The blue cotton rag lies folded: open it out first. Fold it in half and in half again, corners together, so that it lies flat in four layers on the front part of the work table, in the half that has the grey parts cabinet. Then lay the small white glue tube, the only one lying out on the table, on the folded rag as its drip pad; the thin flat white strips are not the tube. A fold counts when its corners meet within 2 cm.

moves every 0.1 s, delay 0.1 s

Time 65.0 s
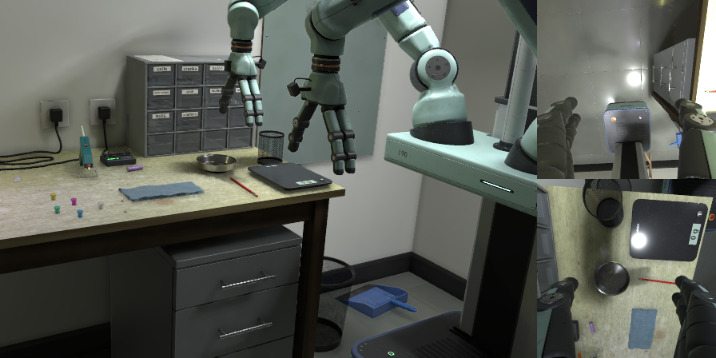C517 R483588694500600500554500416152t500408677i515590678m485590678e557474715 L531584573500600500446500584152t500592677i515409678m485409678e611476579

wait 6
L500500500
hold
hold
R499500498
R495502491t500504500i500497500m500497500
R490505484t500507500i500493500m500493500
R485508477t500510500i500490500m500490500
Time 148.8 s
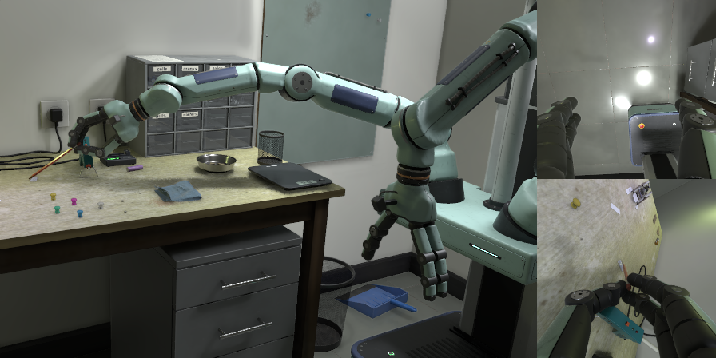C517 R379609654417555497446420527000t500492676i515510677m485503675e523561676 L571625523500600500446500584152t500592677i515409678m485409678e639508554

R506496501501500497500
R505496502501500497500
R505496501500500497500
hold
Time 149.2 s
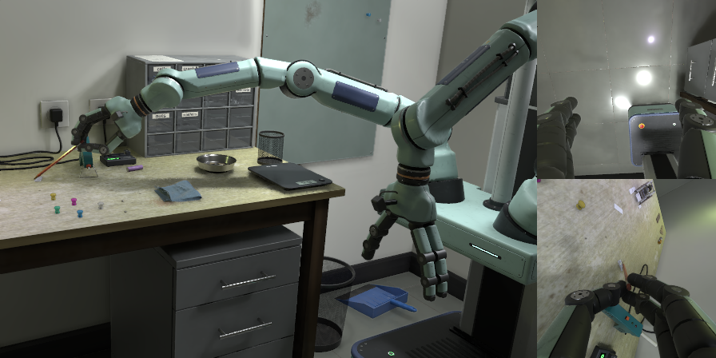C517 R381608654419559497443422526000t500492676i515510677m485503675e524559677 L571625522500600500446500584152t500592677i515409678m485409678e639508554

hold
hold
hold
hold
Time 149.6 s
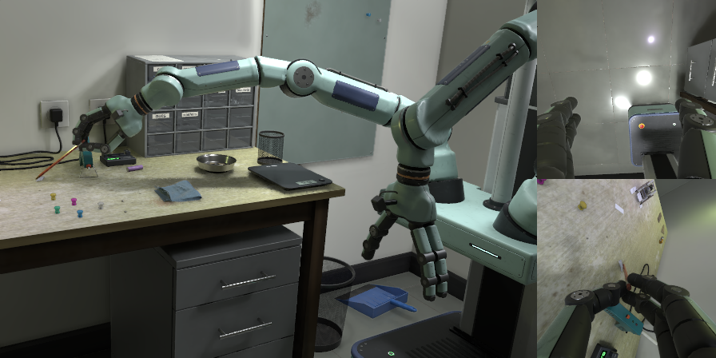C517 R382607654420559497442423527000t500492676i515510677m485503675e524559677 L571625523500600500446500584152t500592677i515409678m485409678e639508554

hold
hold
hold
hold
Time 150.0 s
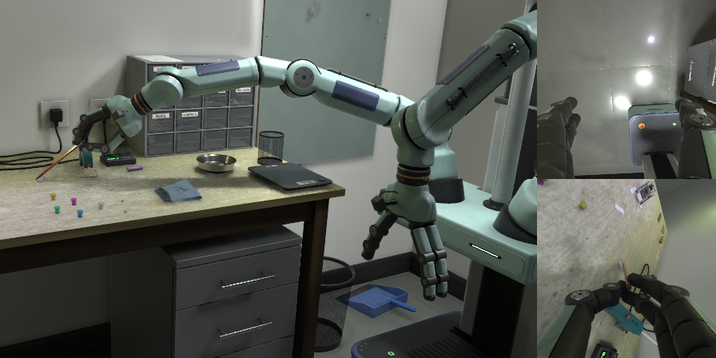C517 R382607654420559497442423527000t500492676i515510677m485503675e524559677 L571625523500600500446500584152t500592677i515409678m485409678e639508554

hold
R504498499500500499500
R507496499501501498500
R508495498501502497500
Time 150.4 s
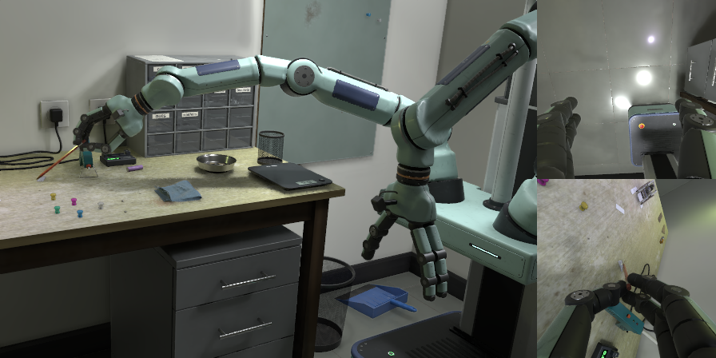C517 R383607654420560497441424527000t500492676i515510677m485503675e524558677 L571625523500600500446500584152t500592677i515409678m485409678e639508554

R508496498500502497500
R508496499500501497500
R508496499500501497500
R508497497500501496500
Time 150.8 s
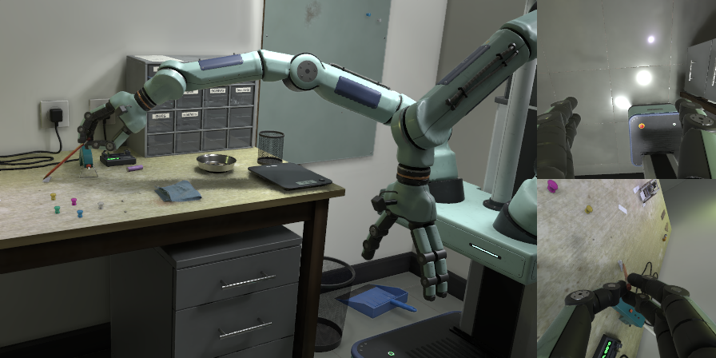C517 R386605653423564499439426528000t500492676i515510677m485503675e526554676 L571625523500600500446500584152t500592677i515409678m485409678e639508554

R508496497501501496500
R508495498501501497500
R508496499500502497500
R507497498500502496500
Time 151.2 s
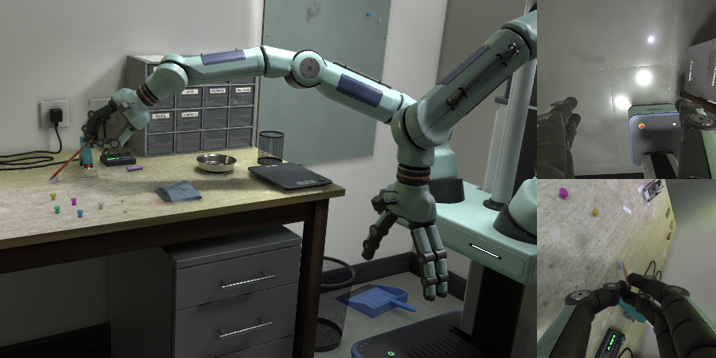C517 R389604652426567500436429528000t500492676i515510677m485503675e527552675 L571625523500600500446500584152t500592677i515409678m485409678e639508554

R506497497500501497500
R505498498500500498500
hold
hold
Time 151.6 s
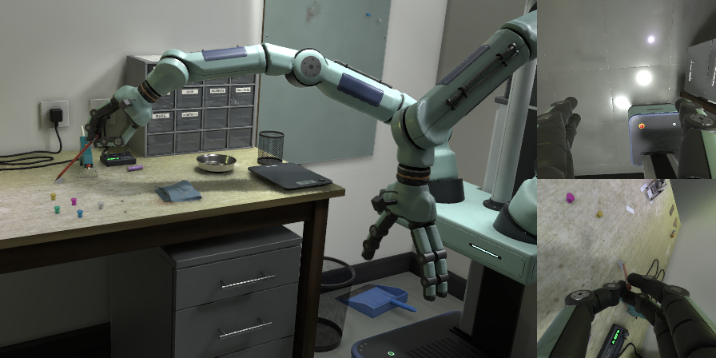C517 R392603652428570501434431530000t500492676i515510677m485503675e528551674 L571625522500600500446500584152t500592677i515409678m485409678e639508554

hold
hold
R504500500
R508500500
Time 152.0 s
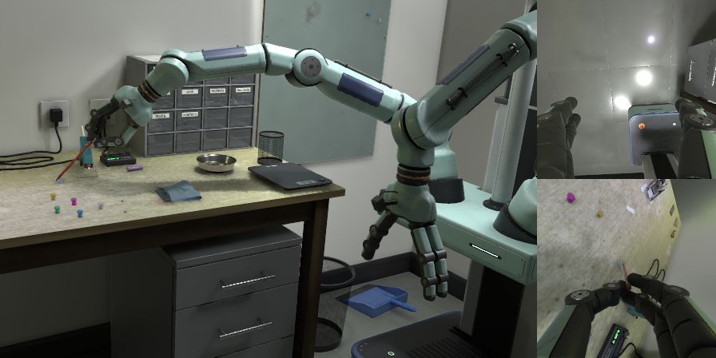C517 R392603652429570501433432530000t500492676i515510677m485503675e527551674 L571625523500600500446500584152t500592677i515409678m485409678e639508554

R511499500
R512499500500501499500
R513499499
R514499498
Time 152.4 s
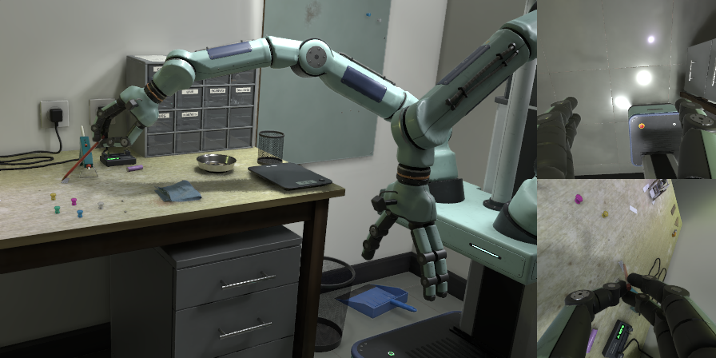C517 R397603651429570502433432530000t500492676i515510677m485503675e531544675 L571625523500600500446500584152t500592677i515409678m485409678e639508554

R514499500500500499500
R513499499500500498500
R513499499
R513499499501501499500
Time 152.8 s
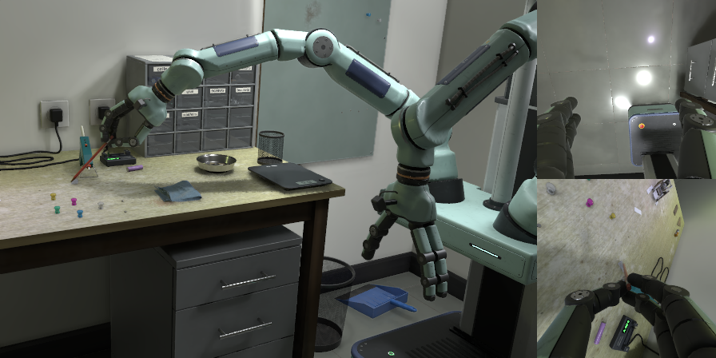C517 R402603651430571502432433530000t500492676i515510677m485503675e534537676 L571625523500600500446500584152t500592677i515409678m485409678e639508554

R513499499
R513499499500501499500
R513499500
R512499499500500499500
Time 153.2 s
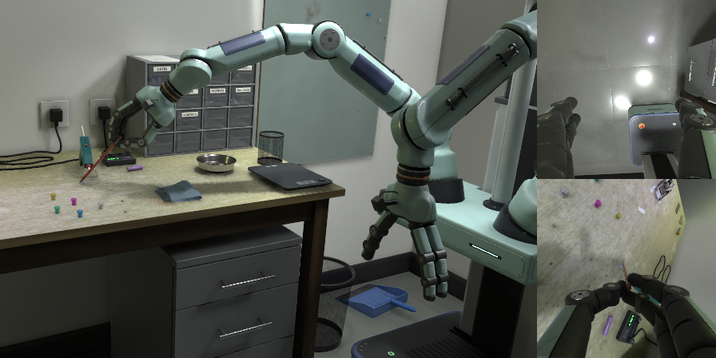C517 R408602650431572503432433531000t500492676i515510677m485503675e538532675 L571625523500600500446500584152t500592677i515409678m485409678e639508554

R507500500500500499500
hold
hold
hold
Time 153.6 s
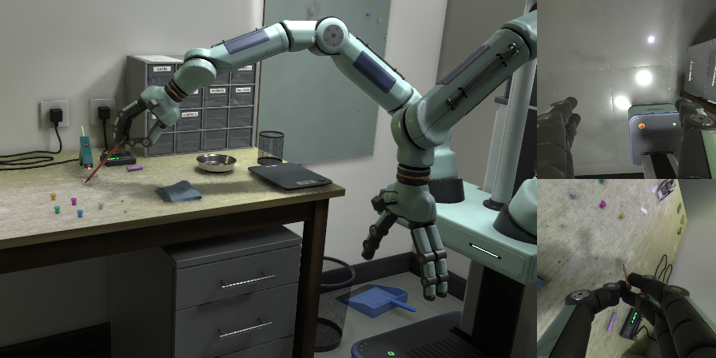C517 R411602650431573503432434531000t500492676i515510677m485503675e540529676 L571625523500600500446500584152t500592677i515409678m485409678e639508554

R498495499
R496492499500500499500
R494492500
R493494502500501500500
